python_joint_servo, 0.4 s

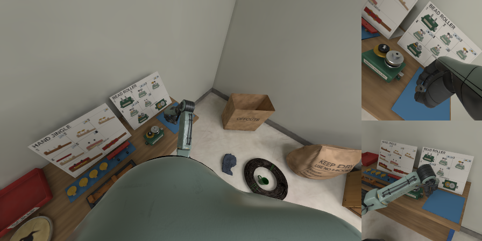R joints 18 16 101 30 -94 -49, 610 -52 101, 1 -1 -100, 77 64 0, 18, tips 19 36 148, 30 73 149, 8 73 150, -13 50 69. Torso joints 679. Camera 100 -15 841, 55 -12 -82, -21 -98 0
arm.servo_j([0.312, 0.280, 1.771, 0.529, -1.648, -0.857])
arm.gripper.move(0.018)
arm.move_thumb(0.019, 0.036, 0.148)
arm.move_index(0.030, 0.073, 0.149)
arm.move_middle(0.008, 0.073, 0.150)
arm.move_ring(-0.013, 0.050, 0.069)
torso.move(0.679)

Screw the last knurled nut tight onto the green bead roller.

arm.servo_j([0.172, 0.254, 1.905, 0.580, -1.784, -0.854])
arm.gripper.move(0.003)
arm.move_thumb(0.020, 0.050, 0.144)
arm.move_index(0.029, 0.068, 0.148)
arm.move_middle(0.008, 0.066, 0.147)
arm.move_ring(-0.013, 0.052, 0.068)
